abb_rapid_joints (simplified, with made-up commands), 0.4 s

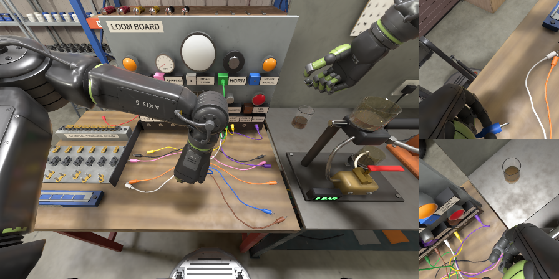R joints 104 61 -68 98 -76 95 -63, 475 -238 348, 8 81 -58, 45 -55 -71, 11, tips 18 28 106, 17 65 108, 6 44 74, -10 40 66, -21 39 60. L joints 110 15 -103 114 -69 91 74, 353 59 142, 49 3 -87, 80 -41 44, 1, tips 18 -34 106, 19 -56 108, 7 -45 62, -10 -43 56, -22 -41 51. Torso joints 423. Base. Head 0 47. Camera 103 -2 532, 68 0 -73, 0 -100 0
T_ROB_R: MoveAbsJ [103.7,61.4,-67.8,98.4,-76.2,95.0,-63.2], v10, fine, tool0;
T_ROB_R: g_MoveTo 11.3;
T_ROB_R: Set_thumb [17.8,28.2,106.4];
T_ROB_R: Set_index [17.5,65.0,107.5];
T_ROB_R: Set_middle [6.1,44.0,74.2];
T_ROB_R: Set_ring [-9.6,39.7,66.1];
T_ROB_R: Set_little [-21.3,39.0,59.7];
T_ROB_L: MoveAbsJ [110.1,15.1,-103.4,113.5,-69.0,90.8,74.3], v10, fine, tool0;
T_ROB_L: g_MoveTo 1.2;
T_ROB_L: Set_thumb [17.7,-34.5,106.1];
T_ROB_L: Set_index [18.5,-56.3,107.7];
T_ROB_L: Set_middle [6.6,-45.1,62.3];
T_ROB_L: Set_ring [-10.3,-43.1,56.3];
T_ROB_L: Set_little [-21.9,-41.4,51.2];
Set_torso [423.2];
Set_base [0.0,0.0,0.0];
Set_head [0.0,47.1];

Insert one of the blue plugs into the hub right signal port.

T_ROB_R: MoveAbsJ [103.9,61.2,-67.7,98.2,-76.2,95.2,-63.1], v10, fine, tool0;
T_ROB_R: g_MoveTo 11.4;
T_ROB_R: Set_thumb [17.9,28.2,106.4];
T_ROB_R: Set_index [17.0,65.1,107.5];
T_ROB_R: Set_middle [6.0,44.0,74.3];
T_ROB_R: Set_ring [-9.7,39.7,66.2];
T_ROB_R: Set_little [-21.0,39.0,60.2];
T_ROB_L: MoveAbsJ [110.3,2.6,-102.1,106.2,-77.8,85.6,70.2], v300, fine, tool0;
T_ROB_L: g_MoveTo 0.0;
T_ROB_L: Set_thumb [18.7,-44.5,101.1];
T_ROB_L: Set_index [20.5,-47.3,102.7];
T_ROB_L: Set_middle [6.6,-45.2,62.2];
T_ROB_L: Set_ring [-10.4,-43.4,55.9];
T_ROB_L: Set_little [-21.3,-41.4,51.9];
Set_torso [421.9];
Set_head [0.1,47.1];
